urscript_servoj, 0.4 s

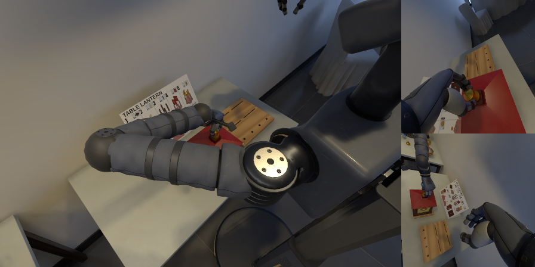R joints 110 60 -71 96 114 -89 -10, 481 -251 1459, 0 0 -100, 57 82 0, 20, tips 15 30 124, 21 64 126, 4 65 125, -12 65 121, -27 67 109. L joints 92 51 -117 128 53 -37 35, 405 96 1091, 0 1 -100, -52 85 1, 23, tips 16 -27 124, 23 -66 125, 7 -65 125, -10 -43 56, -22 -41 51. Torso joints 902. Base. Camera -34 435 1795, 52 -32 -79, -53 -85 0
servoj([1.9248, 1.0490, -1.2312, 1.6749, 1.9888, -1.5481, -0.1733]) # right
rq_move(203) # right
set_thumb([0.015, 0.030, 0.124]) # right
set_index([0.021, 0.064, 0.126]) # right
set_middle([0.004, 0.065, 0.125]) # right
set_ring([-0.012, 0.065, 0.121]) # right
set_little([-0.027, 0.067, 0.109]) # right
servoj([1.6086, 0.8920, -2.0457, 2.2376, 0.9234, -0.6407, 0.6076]) # left
rq_move(194) # left
set_thumb([0.016, -0.027, 0.124]) # left
set_index([0.023, -0.066, 0.125]) # left
set_middle([0.007, -0.065, 0.125]) # left
set_ring([-0.010, -0.043, 0.056]) # left
set_little([-0.022, -0.041, 0.051]) # left
set_torso([0.902])
set_base([0.000, 0.000, 0.0000])

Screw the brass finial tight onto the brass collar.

servoj([1.9140, 1.0450, -1.2160, 1.6742, 1.9828, -1.5542, -0.1699]) # right
servoj([1.7770, 0.8108, -2.2297, 2.0998, 1.6081, -0.4310, -0.2685]) # left
rq_move(233) # left
set_thumb([0.016, -0.040, 0.120]) # left
set_index([0.022, -0.059, 0.123]) # left
set_middle([0.006, -0.058, 0.123]) # left
set_ring([-0.010, -0.042, 0.056]) # left
set_base([0.000, 0.000, 0.0002])
